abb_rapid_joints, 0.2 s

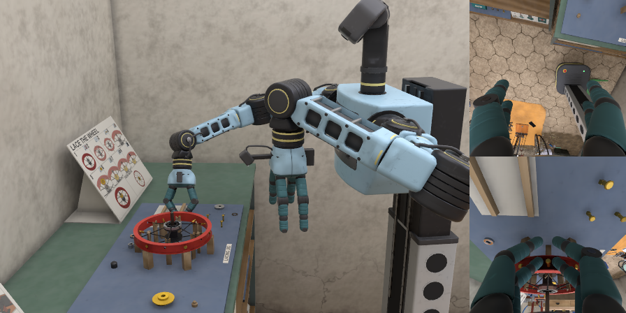R joints 78 44 -91 77 -77 63 35, 561 -175 74, 6 40 -91, -99 14 -1, 13, tips 19 -14 131, 19 14 131, -19 15 131, -19 -16 131. L joints 102 88 -75 127 -72 111 -48, 332 340 293, 0 0 -100, 0 -100 0, 112, tips 19 66 131, 19 -66 131, -19 -66 131, -19 66 131. Torso joints 715. Base. Camera 497 1219 683, -7 -95 -30, -100 8 -2
T_ROB_R: MoveAbsJ [77.8,44.1,-90.7,77.3,-77.1,63.5,35.2], vmax, fine, tool0;
T_ROB_R: g_MoveTo 12.5;
T_ROB_R: Set_thumb [18.6,-14.4,130.8];
T_ROB_R: Set_index [18.6,14.3,130.9];
T_ROB_R: Set_middle [-18.6,14.6,130.7];
T_ROB_R: Set_ring [-18.6,-15.5,130.7];
T_ROB_L: MoveAbsJ [102.2,88.3,-75.0,127.4,-72.5,111.1,-47.6], vmax, fine, tool0;
T_ROB_L: g_MoveTo 111.7;
T_ROB_L: Set_thumb [18.6,66.1,131.0];
T_ROB_L: Set_index [18.6,-66.1,131.0];
T_ROB_L: Set_middle [-18.6,-66.1,131.0];
T_ROB_L: Set_ring [-18.6,66.1,131.0];
Set_torso [714.6];
Set_base [0.0,0.0,0.0];

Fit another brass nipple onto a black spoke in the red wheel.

T_ROB_R: MoveAbsJ [77.4,45.6,-90.7,78.1,-77.0,63.3,34.3], vmax, fine, tool0;
T_ROB_R: g_MoveTo 12.2;
T_ROB_R: Set_thumb [18.6,-14.5,130.8];
T_ROB_R: Set_index [18.6,14.5,130.9];
T_ROB_R: Set_middle [-18.6,15.1,130.8];
T_ROB_R: Set_ring [-18.6,-16.5,130.7];
Set_base [0.0,0.1,0.0];
